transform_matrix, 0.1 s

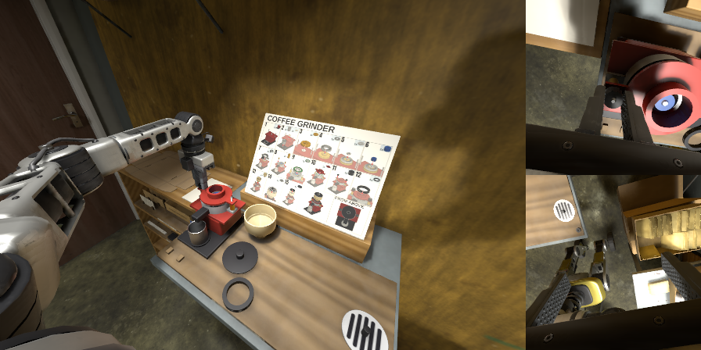R 301 -278 541, 0 0 -100, 0 -100 0, 110. L 477 499 164, 0 0 -100, -6 -100 0, 20. Base. Camera 117 45 548, 72 43 -54, 51 -86 0
right matrix: 1.000 0.000 0.000 0.301 0.000 -1.000 0.000 -0.278 0.000 0.000 -1.000 0.541; gripper: 0.110
left matrix: 0.998 -0.062 -0.002 0.477 -0.062 -0.998 0.004 0.499 -0.002 -0.004 -1.000 0.164; gripper: 0.020
base: 0.000 0.000 0.000

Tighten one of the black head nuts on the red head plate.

left matrix: 0.870 -0.493 0.000 0.477 -0.493 -0.870 0.004 0.500 -0.002 -0.004 -1.000 0.164; gripper: 0.011
